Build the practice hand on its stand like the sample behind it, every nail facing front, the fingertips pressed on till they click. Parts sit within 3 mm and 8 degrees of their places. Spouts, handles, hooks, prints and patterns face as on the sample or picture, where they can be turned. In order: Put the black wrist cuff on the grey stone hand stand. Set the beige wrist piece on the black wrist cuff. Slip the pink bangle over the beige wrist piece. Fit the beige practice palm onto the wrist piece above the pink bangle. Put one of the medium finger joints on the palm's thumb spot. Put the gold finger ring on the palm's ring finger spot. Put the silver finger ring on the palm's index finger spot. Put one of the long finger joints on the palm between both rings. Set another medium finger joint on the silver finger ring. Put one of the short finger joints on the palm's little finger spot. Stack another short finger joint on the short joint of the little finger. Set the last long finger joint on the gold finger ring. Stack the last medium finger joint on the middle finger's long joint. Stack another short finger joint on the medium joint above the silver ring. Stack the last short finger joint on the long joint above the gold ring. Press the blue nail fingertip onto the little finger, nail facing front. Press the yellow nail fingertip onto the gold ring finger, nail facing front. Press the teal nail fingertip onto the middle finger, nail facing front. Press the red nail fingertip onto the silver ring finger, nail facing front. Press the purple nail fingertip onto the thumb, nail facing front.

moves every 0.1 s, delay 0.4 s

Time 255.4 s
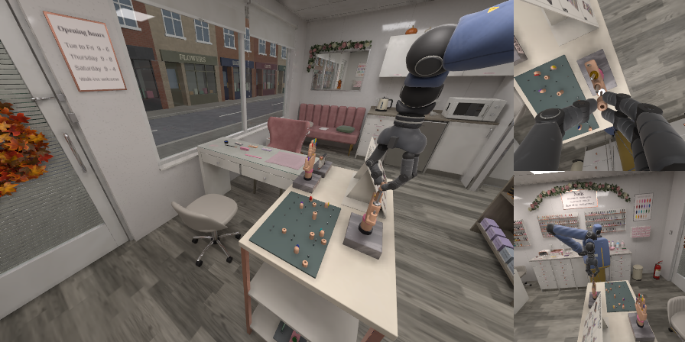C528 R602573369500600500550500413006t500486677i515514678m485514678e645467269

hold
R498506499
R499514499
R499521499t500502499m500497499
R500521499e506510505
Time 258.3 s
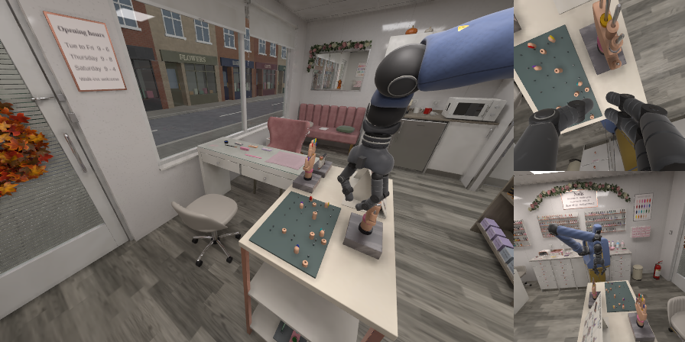C528 R575584358501600501552500415019t500478677i515520678m485520678e642468274

R459532483500498501500e487514530
R460535484500498501500e485516532
R465537486500498501500
R474537489
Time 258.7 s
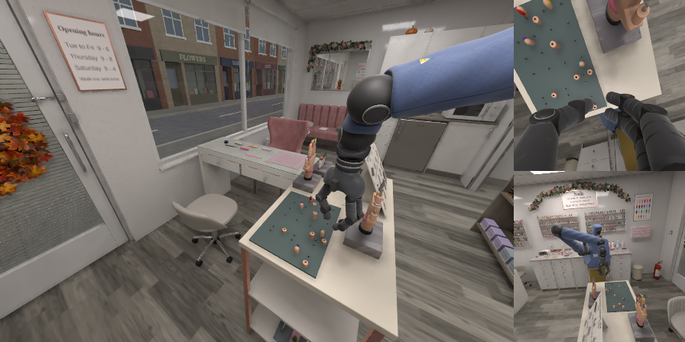C528 R558597351501600500555500417019t500478677i515520678m485520678e638471284

R485534493
R493527496
R497518498e499511510
R498509499e500505505
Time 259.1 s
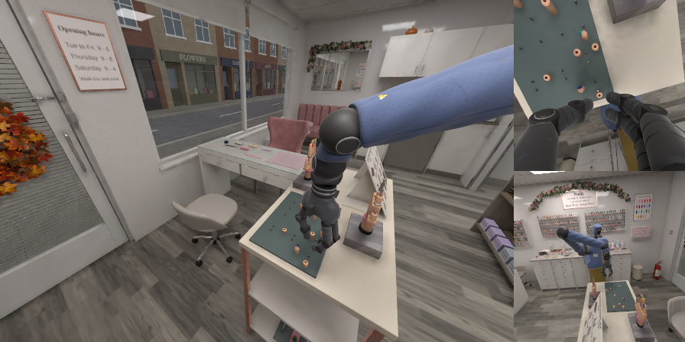C528 R543612345501600500558500418019t500478677i515520678m485520678e630476298

R499503499e501504502
R499500500
hold
hold
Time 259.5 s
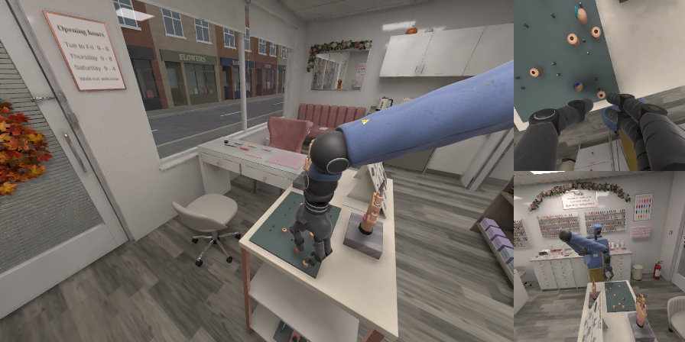C528 R540623343500600500558500418019t500478677i515520678m485520678e628483306

hold
R499506500
R500514500
R500520500
R500521500
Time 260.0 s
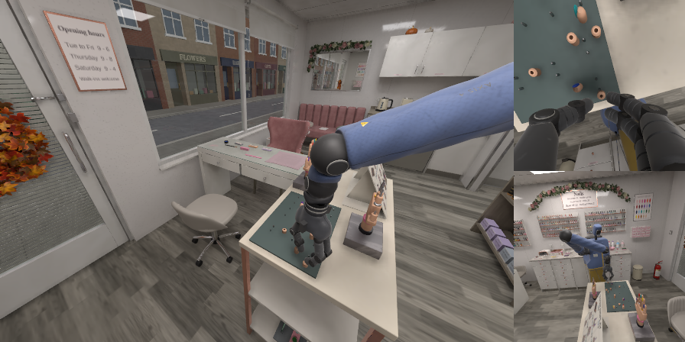C528 R540624344500600500558500418019t500478677i515520678m485520678e628484306

R499518500
R498512499t500505500i500495500m500495500
R498506499
R499503499t500506500i500494500m500495500
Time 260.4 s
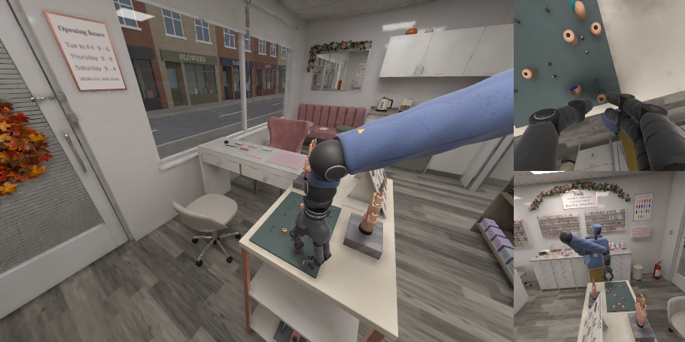C528 R541629344500600500558500418019t500478677i515520678m485520678e628488309

Rt500506500i500494500m500494500
Rt500505500i500494500m500494500
Rt500501499i500498499m500499499
Rt500503498i500498498m500498498
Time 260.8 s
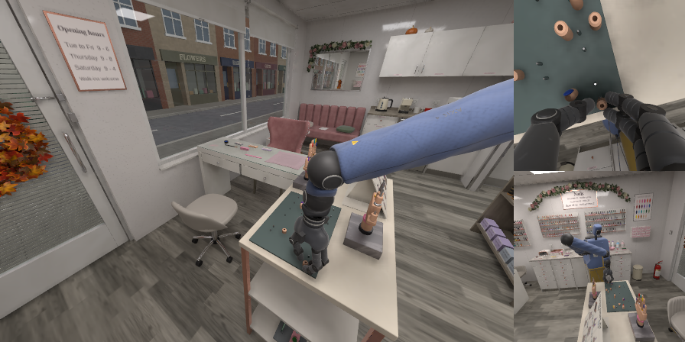C528 R540635344500600500558500418011t500483677i515517678m485516678e628492312

hold
hold
R499487499e499491494
R499474500e502482486
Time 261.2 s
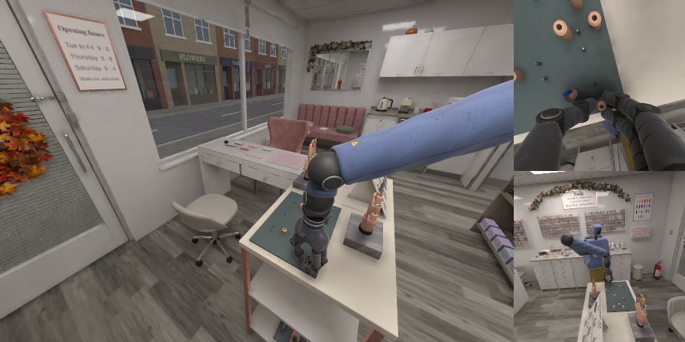C528 R541635344500600500558500418006t500485677i515513679m485514679e628492313

R504459503e506476477
R510453505499499499500e511475472
R520450511499494499500e514475467
R528455515500488500500e517479465
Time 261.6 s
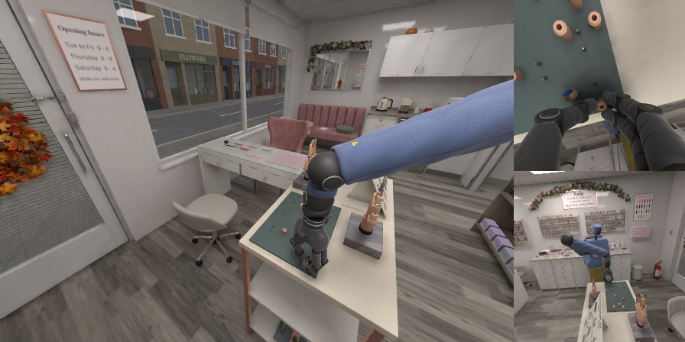C528 R541632344500600500558500418006t500485677i515514678m485514678e628488310

R533460518500485500500
R536463520500485500500
R538465521500485499500
R538465521500485499500e508486475
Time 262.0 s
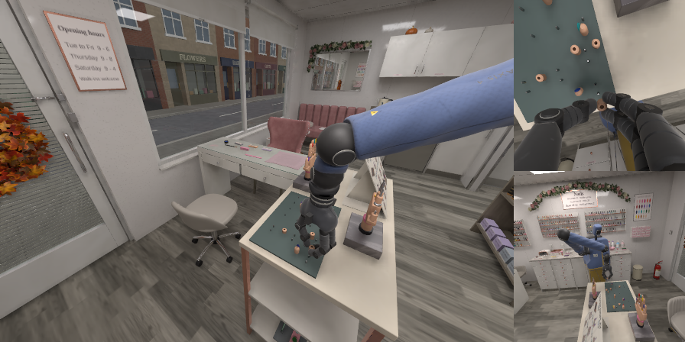C528 R545616347500600500561500420006t500485677i515514678m485514678e631480300

R537464520500485499500e504485477
R537464520500485499500e503486479
R537465520500485499500e501487481
R536465520500485499500
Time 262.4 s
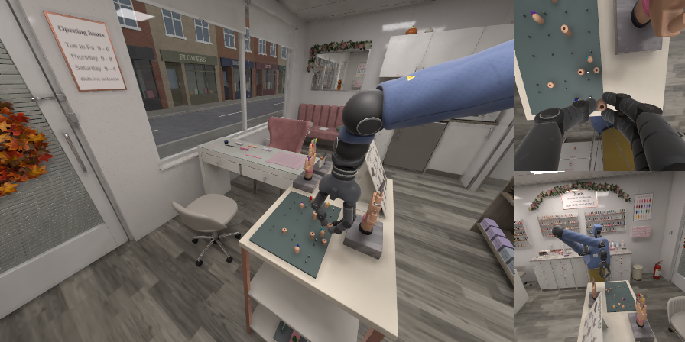C528 R560600355499600500576501435006t500485677i515514678m485514678e638473287

R537464520500485499500
R538464520500485499500
R537465520501485499500
R537465521501485499500
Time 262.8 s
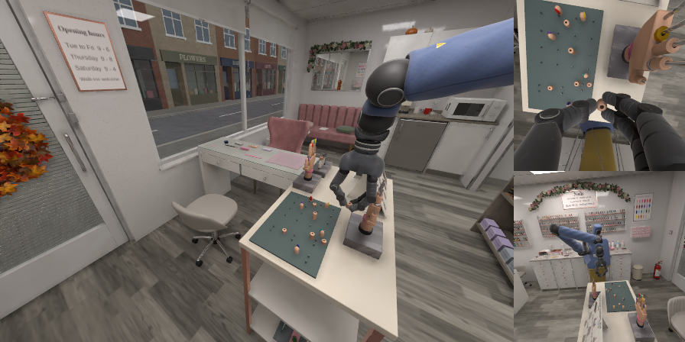C528 R576586363499600500588500453006t500485677i515514678m485514678e639467277

R537467520500486498500e484486498
R535473519500487498500e483488502
R529488517500490499500e491496505
R524504513500494499500
